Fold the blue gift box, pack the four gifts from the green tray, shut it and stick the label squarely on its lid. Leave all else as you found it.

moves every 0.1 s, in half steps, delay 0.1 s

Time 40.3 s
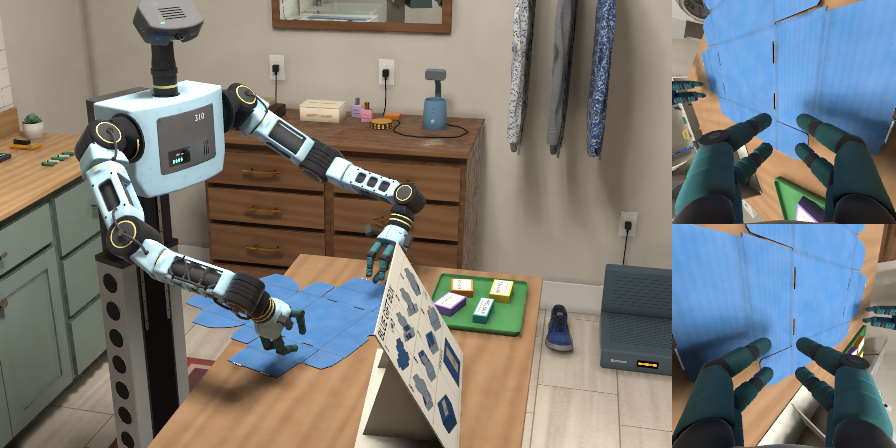C522 R473735676537574555542433562025t519479631i519521631m481520631r481480631e389684688 L525735753462574445542567562025t519520631i519479631m481479631r481521631e486685832

hold
R462502522 L461502525
R422504546 L424504552
R391504567 L392504573
R378500577 L378500581498500501500e454510639
R378502577502498499500 L376502580
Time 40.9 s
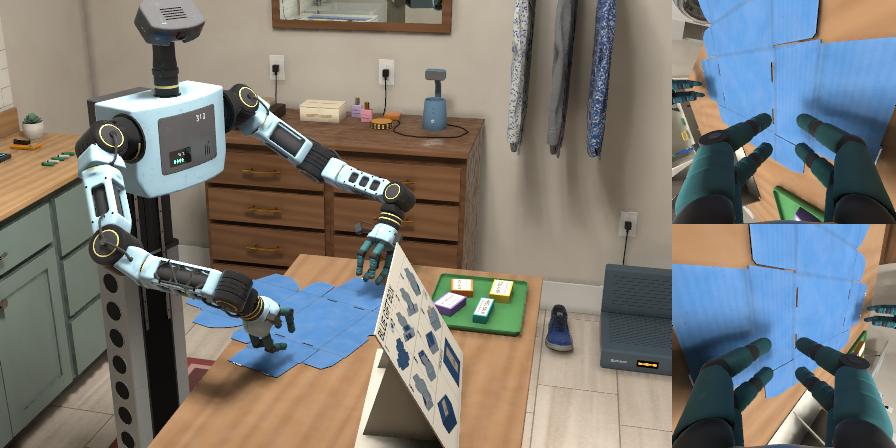C522 R461735683538575554542434562025t519479631i519521631m481520631r481480631e368691688 L514735761464575445542566562025t519520631i519479631m481479631r481521631e480689851

R385508573 L382508576499500503500
R406526565503496501500 L398526560
R432544554 L422544541
R461552537 L449552521
R483550519 L475550508
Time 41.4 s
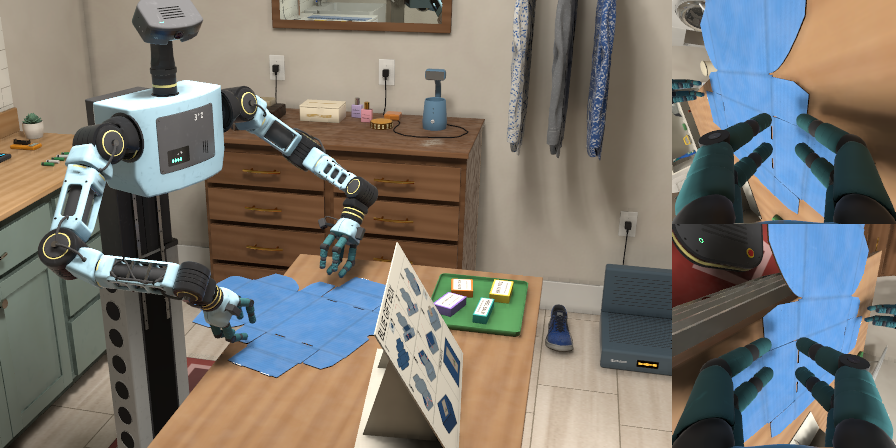C522 R442738696537575555541434562025t519479631i519521631m481520631r481480631e349692690 L494738773464575444541567562025t519520631i519479631m481479631r481521631e473687868

R497534511 L487534498
R503520510 L491518493
R506508515 L490506487
R507506517t500498501 L489504486
R505504513t500497501r500497501 L491502489r500502500
